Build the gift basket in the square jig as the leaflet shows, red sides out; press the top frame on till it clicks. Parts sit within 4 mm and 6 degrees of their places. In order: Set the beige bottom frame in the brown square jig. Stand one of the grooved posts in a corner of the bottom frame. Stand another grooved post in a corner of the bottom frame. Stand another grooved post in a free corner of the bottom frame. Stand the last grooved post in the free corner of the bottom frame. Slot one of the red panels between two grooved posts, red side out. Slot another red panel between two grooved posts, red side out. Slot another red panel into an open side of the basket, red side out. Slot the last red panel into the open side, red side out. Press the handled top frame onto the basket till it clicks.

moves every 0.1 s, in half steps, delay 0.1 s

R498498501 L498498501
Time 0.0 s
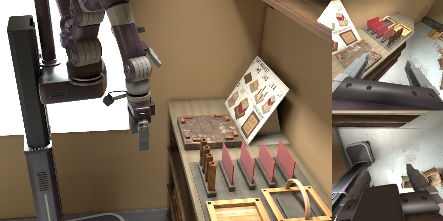C527 R480658515499600501530501404094e455546551 L483649646558554439427500431094e428551680

B499500503
B498499509
B495499519
B492498529
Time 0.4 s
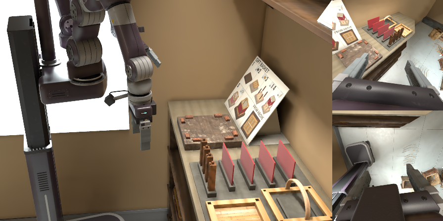C527 R481658516499600501531501405094e455546552 L483649647559555440429500430094e427551680

B490498539
B488497547
B486496555
B484495563
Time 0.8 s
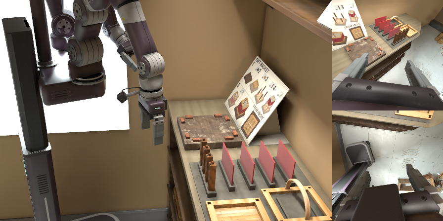C527 R491658526499600500544501410094e461546558 L475649655567555449439500421094e415551681

B482495569
B481495575
L497500502 B480494579
B479494582
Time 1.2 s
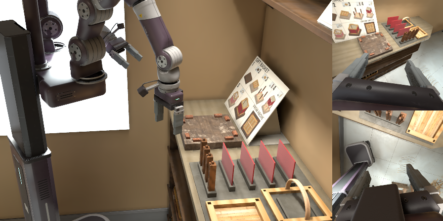C527 R505658543499600500562501422094e469546568 L461649666576555464457500410094e397551678

B478494583
B478494585
L497498500 B479493584
B479493582
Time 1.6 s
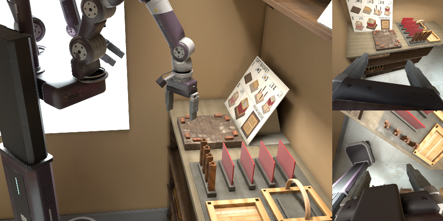C527 R515658565499600500579501439094e474546580 L442649674582555484480500402094e378551671

B480494580
B481495577
B482495571
B483495565
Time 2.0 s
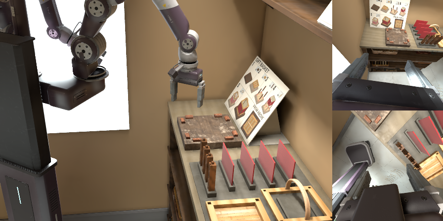C527 R519658585499600500590501456094e476546590 L427649677584555500500500400094e366551663

B485496558
B487497550
B489497541
R497498502 B492498532
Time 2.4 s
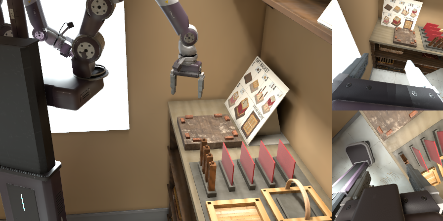C527 R519658602499600500596501472094e476546602 L412649677582555515518500402094e353551650

B494498523
B497499513
hold
hold
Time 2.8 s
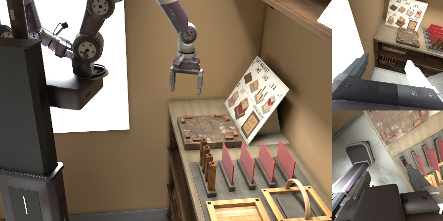C527 R519658607499600500597501477094e475546604 L409649677582555519522500402094e351551647

hold
hold
hold
R504502478500508497497
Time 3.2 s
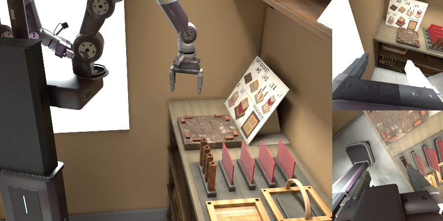C527 R519658607499600500597501476094e475546604 L409649677582555519522500402094e351551648

R509508454501518494492
R516514432502528489500
R519518420502532486495
R519520410502536486500
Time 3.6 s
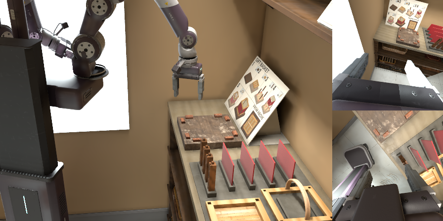C527 R522660597504600501593496463081e476547600 L409649677582555518522500402094e351551648

R521520409503536488495
R523520408505536487500
R523522408505536487495
R521524406505538487500
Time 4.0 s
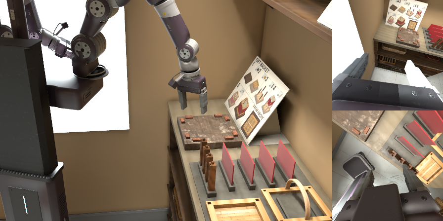C527 R527666576515599502577490437071e479552586 L409649677582555518522500402094e351551648

R521526406506536488495
R523528405508536487500
R523530405510536486494
R523534405510536486500
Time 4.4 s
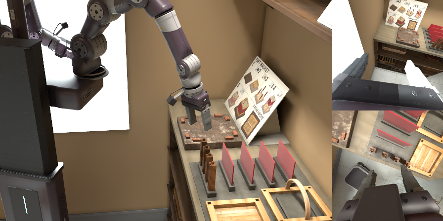C527 R531671559523597504560489421060e481557577 L409649677582555518522500402094e351551648

R524538402510536486495
R525540401511534487500
R525542401511534487493
R527546404511534487500
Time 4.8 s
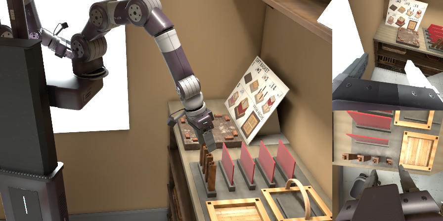C527 R536680538532595505538492408048e483568563 L409649677582555518522500402094e351551648

R530554415511532487500
R536570437510526490500
R544584461509520491500
R546588485505514494500
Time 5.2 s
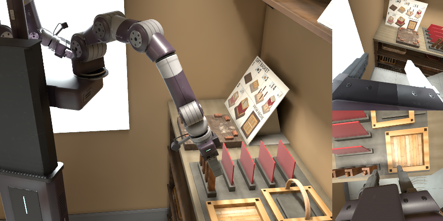C527 R542693523539592505518498402048e485585552 L409649676582555519522500402094e351551648

R542582500504510495500
R532562507
R522540507499504496500
R511516505
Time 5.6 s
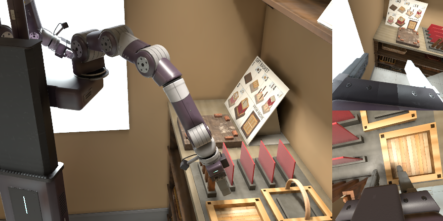C527 R550710522541591505511501401048e489607550 L409649677582555519522501402094e351551648

hold
hold
hold
hold
hold
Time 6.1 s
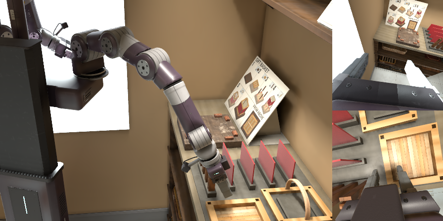C527 R551710522542591505511500401048e489607551 L409649677582555519522501402094e351551648

hold
R498496504
hold
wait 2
R508518504
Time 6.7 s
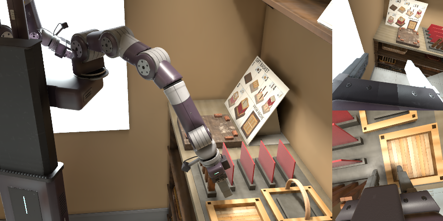C527 R551710522542591505511500401048e490607551 L409649677582555519522501402094e351551648

R520538508
R526552509
R527554507
R523550505500500500500
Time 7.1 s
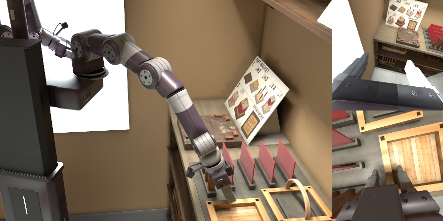C527 R555718523542591505511500401048e491616552 L409649677582555519522501402094e351551648

R518540504
R510522503
hold
hold
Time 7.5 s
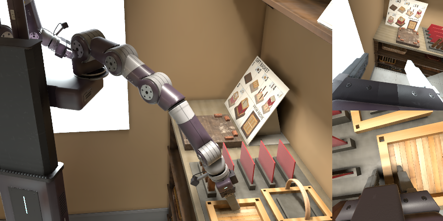C527 R558726523542591505511500401048e491629554 L409649677582555519522501402094e351551648

R498496501499500498460
R498498501500500500460
R498498504500500500473
hold
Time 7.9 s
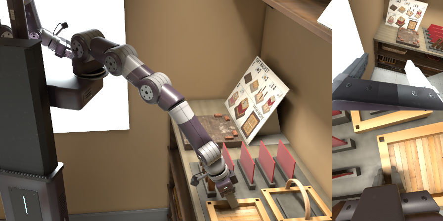C527 R558725523542591505511500401022e491630554 L409649677582555519522500402094e351551648

hold
R498498501
hold
hold
hold
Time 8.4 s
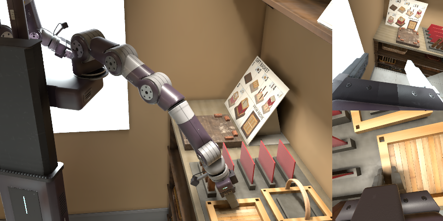C527 R558725524542591505511500401022e491630554 L409649677582555519522500402094e351551648

R497478502
R497454502
R500424500
R498406501
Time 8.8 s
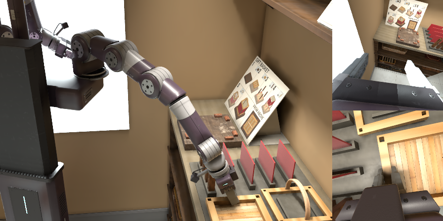C527 R558720524542591505511501401022e492624553 L409649676582555519522501402094e351551648

R498392501
R497388502
R498388501
R499392506498498501500
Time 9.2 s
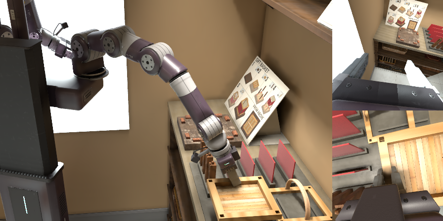C527 R558699524542591505511501401022e492604553 L409649677582555519522501402094e351551648

R496404525498498504500
R493420552497498507500
R489448581498500511500
R486472604498500514500
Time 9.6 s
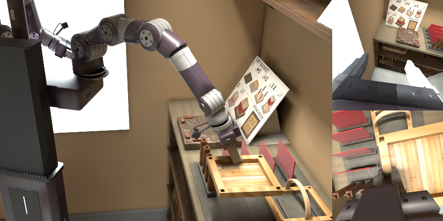C527 R557682530539592504511500401022e491586557 L409649676582555519522501402094e351551648

R485488616498498514500
R486490618498498511500
R485494616500498510500
R485496616500498507500
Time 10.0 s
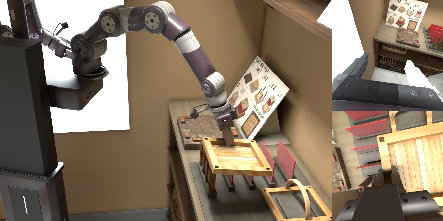C527 R555680553530595503511500401022e493575570 L409649677582555519522501402094e351551648

R486498615499500506500
R488500617
R488502617500498503500
R488502617
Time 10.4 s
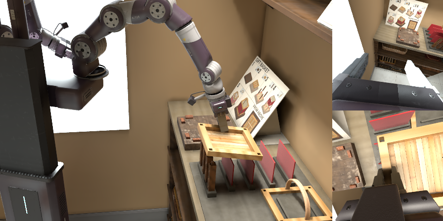C527 R553681577526596503510500401022e495570584 L409649677582555519522501402094e351551648

R486502615
R486504615
R486506615
R486510615502500499500
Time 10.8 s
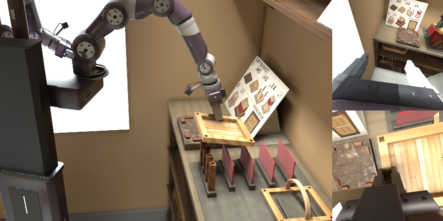C527 R551682601525597503511500401022e496569598 L409649677582555519522500402094e351551648

R487514613500500497500
R489518611e506516574 Le499500498
R490524610501500494500
R489532609501500492500
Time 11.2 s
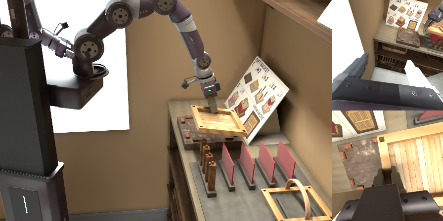C527 R549687627527596503511500401022e497572617 L409649677582555519522500402094e351551647

R488540604503498490500
R489546601502498489500
R491552597502500489500
R493556593501500487500
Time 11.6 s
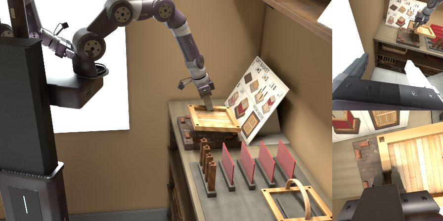C527 R547697648534594504511501401022e493585630 L409649677582555519522500402094e351551647

R494556585501500487500
R493550573501500487500
R494534553
R495518531501500494500
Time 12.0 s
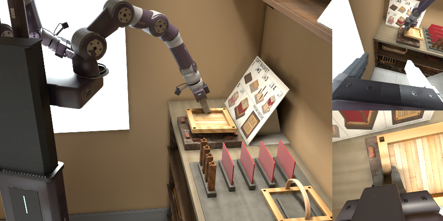C527 R547708664540591505511501401022e487600638 L409649677582555519522500402094e351551647

R497504512
R498498501
hold
hold
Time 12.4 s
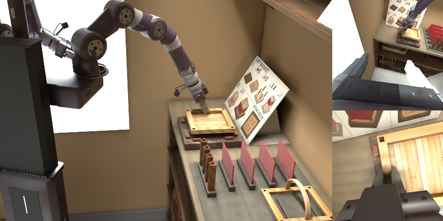C527 R547709666541591506511501401022e486602639 L409649677582555519522500402094e351551647

hold
hold
R498496497496500498500
R497494495
hold
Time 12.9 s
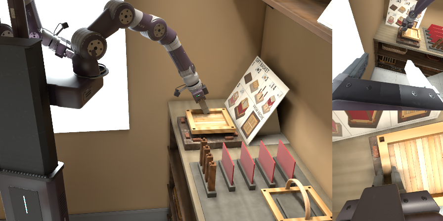C527 R547710666542591505511500401022e486602639 L409649677582555519522500402094e351551647

hold
hold
R498498484
R501498470
R502496464500500500500
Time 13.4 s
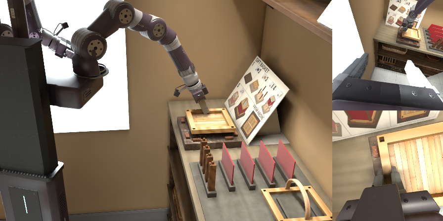C527 R547710665542591505511500401022e486602638 L409649677582555518522500402094e351551647

R501494470
hold
R498496494
hold
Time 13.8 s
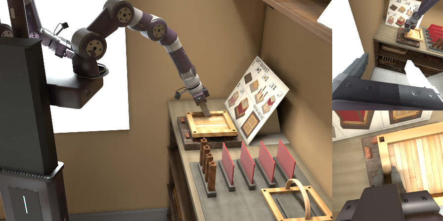C527 R547710659541591505511501401022e487601635 L409649677582555519522500402094e351551647

hold
R495504513
R491510529
R490514537496498498500
